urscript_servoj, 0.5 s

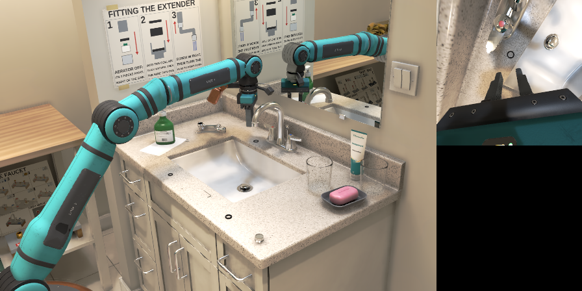R joints -48 36 51 0 92 -129, 687 694 78, 0 0 -100, -5 -100 0, 29. Base. Camera 927 -971 733, -20 89 -41, 98 19 -6
servoj([-0.8361, 0.6243, 0.8974, 0.0017, 1.6106, -2.2573])
rq_move(187)
set_base([0.000, 0.000, 0.0000])

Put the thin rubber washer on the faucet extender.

servoj([-0.8118, 0.6402, 0.9222, 0.0007, 1.5665, -2.6326])
rq_move(180)
set_base([0.000, 0.000, -0.0004])
